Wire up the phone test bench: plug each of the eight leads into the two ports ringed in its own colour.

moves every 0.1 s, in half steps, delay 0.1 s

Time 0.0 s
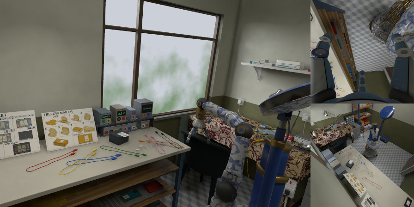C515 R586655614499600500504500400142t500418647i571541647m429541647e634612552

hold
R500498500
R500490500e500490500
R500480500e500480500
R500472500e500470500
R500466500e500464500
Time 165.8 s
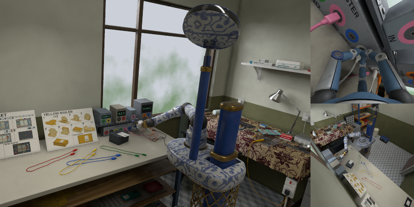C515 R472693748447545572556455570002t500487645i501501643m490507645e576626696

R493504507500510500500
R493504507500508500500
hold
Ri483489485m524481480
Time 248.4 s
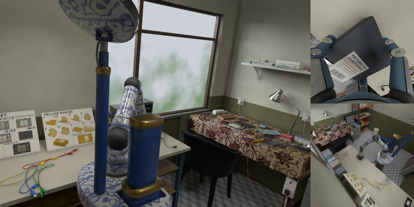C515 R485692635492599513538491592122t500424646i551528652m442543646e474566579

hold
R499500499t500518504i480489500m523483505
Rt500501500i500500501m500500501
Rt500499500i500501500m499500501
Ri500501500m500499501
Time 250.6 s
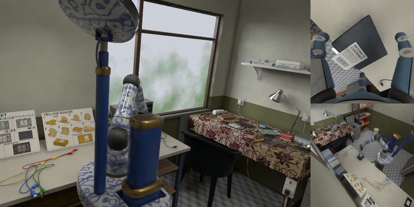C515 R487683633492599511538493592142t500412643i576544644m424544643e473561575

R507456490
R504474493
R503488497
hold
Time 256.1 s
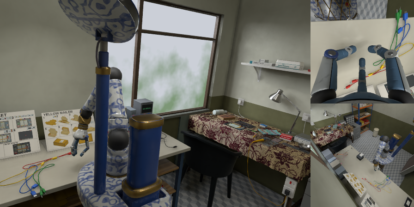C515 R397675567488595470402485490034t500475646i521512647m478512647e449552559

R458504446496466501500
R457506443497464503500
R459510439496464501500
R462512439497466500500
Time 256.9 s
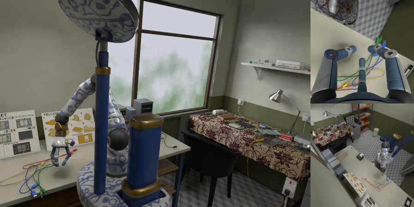C515 R380678543504593463419482445034t500475646i521512647m478512647e431560561

R463514432497464500500
R462514434497464500500
R463514435496466499500
R463514432496464499500
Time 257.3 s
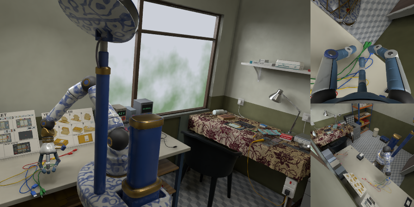C515 R371682526516592464439481423034t500475646i521512647m478512647e419566559

R465514434497464500500
R465514436497466500500
R469518446497472500500
R477522458497480500500
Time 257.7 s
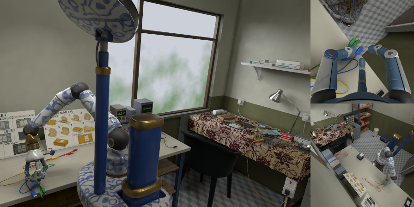C515 R364685512526591468460480410034t500475646i521512647m478512647e407574553

R489526475500488500500
R496526490
R499518499
R500506500499500501500
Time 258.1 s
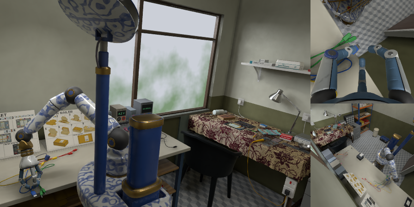C515 R361690508529591470468480408034t500475646i521512647m478512647e400581550

hold
hold
hold
R501510501500494500500t500501500i498498499m503499499
R503520500500490500500t500504498i493496497m507496497
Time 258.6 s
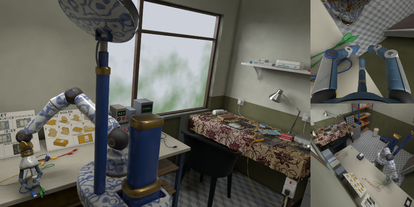C515 R361691508529591469468479408034t500475646i521512647m478512647e400581550

R503528497500488500500t500501500i498499499m502499499
R501528496500486500500i501501501m498501501
R501526496500488500500
R503522497500494500500
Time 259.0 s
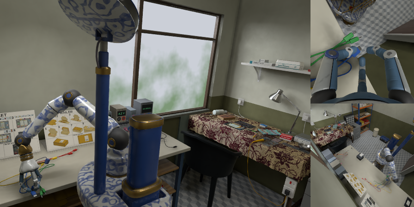C515 R362695507531591471475479406027t500477646i518510645m482510645e397585549

R503516500
R500516500
R499516501
R500514500
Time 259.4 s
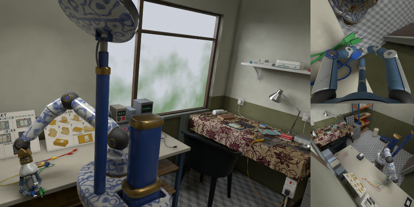C515 R362700507533590473479479405031t500476646i520512647m479512647e395588549

hold
Rt500498501
Rt500497502
hold
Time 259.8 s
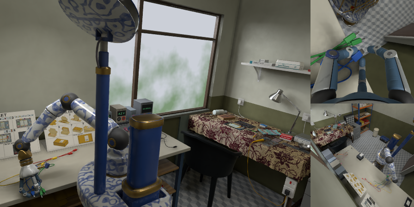C515 R362702507533591473479479405030t500478645i520512647m479512647e395589549

Rt500496502
hold
Rt500495502
R501504499
R503504497
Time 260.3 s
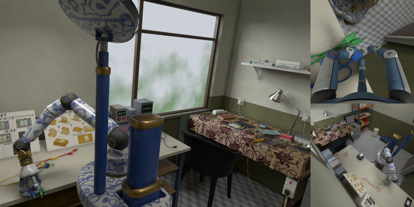C515 R362702507532591473479479405030t500478646i520512647m479512647e395589549

R503502497t500494502
R503500497
Rt500494502
hold
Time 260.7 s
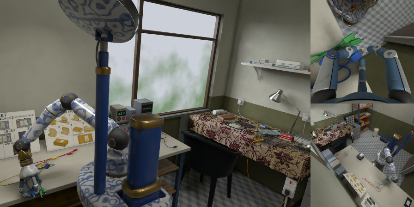C515 R363702506532591473479479405031t500477647i520512647m479512647e395589549

Rt500501501i497498500m503498500
Rt500502499i498499499m503499499
R500502500t500507497i493496497m507496497
Rt500509496i491495496m509495496
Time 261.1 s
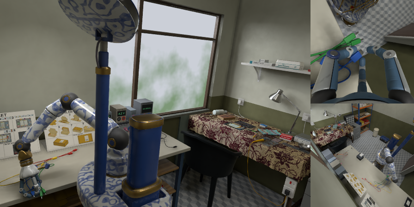C515 R363702506532591473479479405028t500477647i518511647m481511647e395589549

Rt500507498
Rm505496498
Rm504495498
Rt500505498m504494498
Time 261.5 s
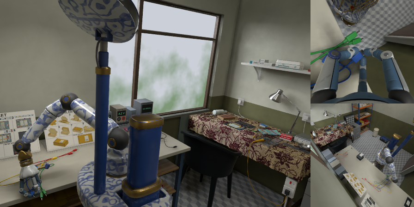C515 R363702506532591473479479405016t500482646i510506643m486511645e395589549

hold
hold
hold
R500496500
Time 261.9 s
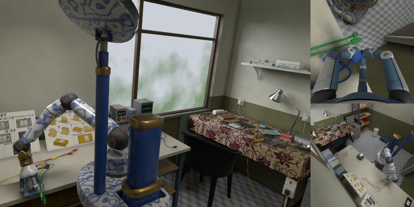C515 R363702506532591473479479405015t500482646i510506643m486510645e395589549

R500492500
R500488500
R501486501m504493497
R501484501
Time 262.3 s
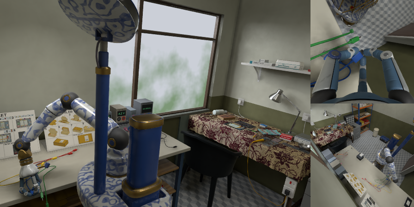C515 R363700506532591473479479405015t500482646i510506643m486510645e395588549

R500484500
R500486500
R500490500
R500494500
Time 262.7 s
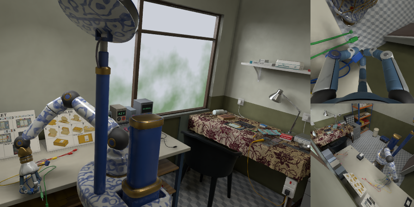C515 R363697506532591473479479405015t500482646i510506643m486510645e396586549

hold
Rm503492497
hold
hold
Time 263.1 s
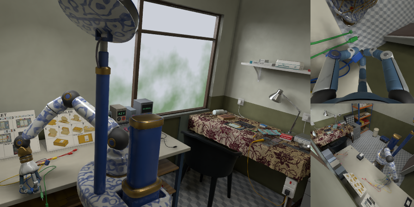C515 R363697506532591473479479405015t500482646i510506643m485510645e396586549

R493498501500504500500
R484496501500512500500
R475496503500520500500
R465494504500528500500
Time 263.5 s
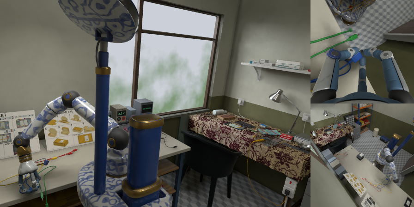C515 R361697506531591471475479406016t500482646i510506643m485509645e396586549

R458494506500532500500
R456494504500534500500
R456496504500536500500
R455500506501536501500
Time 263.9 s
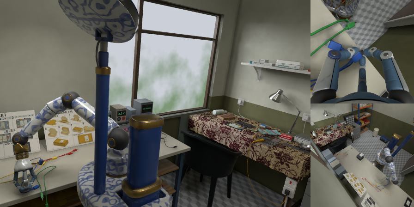C515 R351695507523590464451479415016t500482646i510506643m485509645e396587550

R453506504501536501500
R455508503500536500500
R459510504500532500500
R463510503500530500500
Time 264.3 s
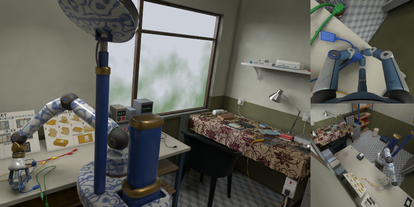C515 R341696508513590459431479431016t500482646i510506643m485509645e395590550

R472510503501524501500
R482510501501516501500
R490512501
R496514501
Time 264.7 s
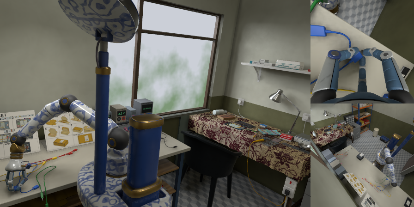C515 R335699508507591458421479442016t500482646i510506643m485509645e393592549

hold
hold
hold
Rt500503499m502496499
R500500500t500501500m501500500
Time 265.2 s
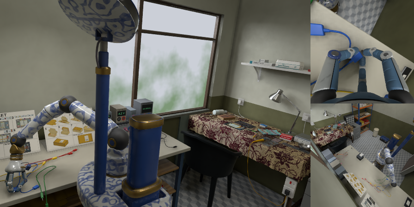C515 R335700508507591458421479442016t500482646i510506643m485509645e393593549

Rt500499500i501501500m499500500
Rt500498500i502501500m498500500
Rt500498499i503502500m498500499
Rt500497500i503502501m497501500
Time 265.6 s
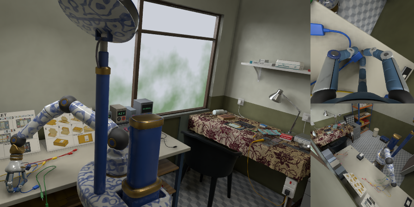C515 R335700508507591458421479442018t500480646i510506643m484510646e393593549

Rt500497500i503502501m497502500
Rt500497500i506503501m497502500
Rt500498500i507504502m497501500
Rt500498501i507504503m497501501
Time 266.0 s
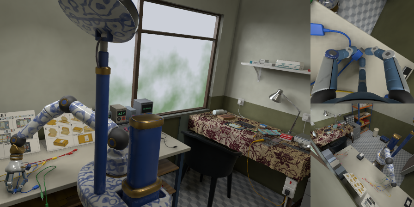C515 R335700508507591458421479442026t500476646i514509644m481512646e393593549

Ri505503502
hold
R500492500500502500500i502501501
R500478500
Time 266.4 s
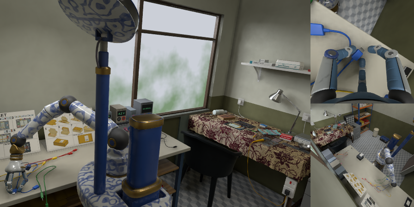C515 R335700508507591458421479442034t500474647i521512646m478513646e393593549

R503466500
R508460500499498501500
R523466503497490500500t500506500i495497500m504498500
R541478507496482499500
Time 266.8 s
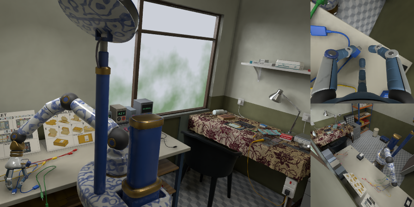C515 R336694508506591458421479443035t500474647i522513647m478513646e395589549

R555490510496474499500m504498500
R564494510496470499500t500504498i495497498m505497498
R568496511496468499500t500500499i499499500m501499500
R566496510494468497500t500499500
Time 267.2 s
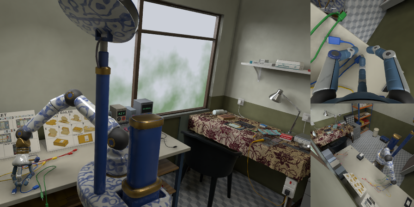C515 R347691510514590458432477430024t500481646i517510646m482510646e399584553

R566496513496468496500
R566496513496470496500
R565496511497470497500
R561496510497470497500
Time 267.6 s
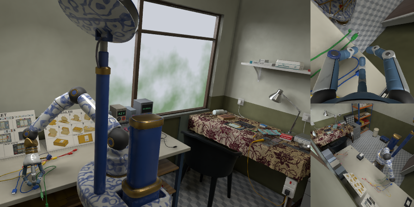C515 R360690513523588459448476418024t500480646i517510647m483510646e403581557

R551500508497476497500
R534506506497484497500
R520508503499490499500
hold
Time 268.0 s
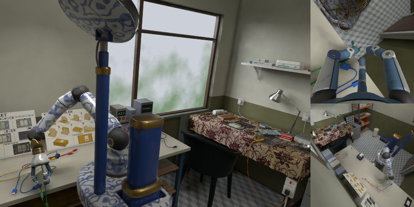C515 R373691515533587463465475410024t500480646i517510647m482510646e406580559

hold
hold
R496504499503504503500
R496508496507508504500
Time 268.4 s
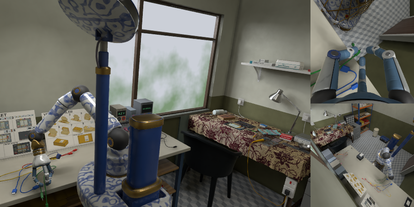C515 R374691515534587463466475409024t500480646i517510647m482510646e406580559

R494514494511512508500
R492518492516516513500
R492518492518518513500
R493520490516514510500
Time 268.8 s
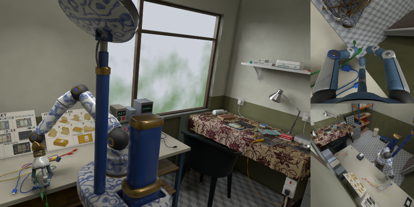C515 R372694514525591468460479411024t500480646i517510647m482510646e406577556

R496522493510510507500
R500524494507506504500
R504522493
R504520493
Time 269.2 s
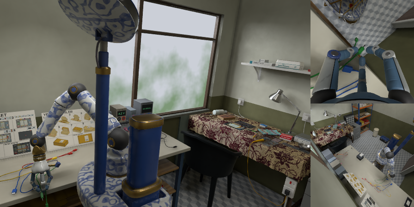C515 R371699512518595474454484413024t500480646i517510647m482510646e404576550

R501512496
hold
hold
hold
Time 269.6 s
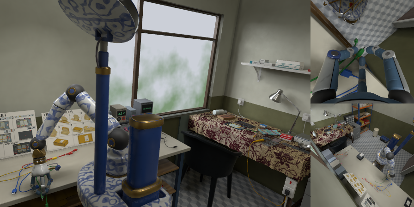C515 R371702511518595474454485413024t500480646i517510647m482510646e402577549

hold
hold
R499502499503500503500
R499504496508502506500
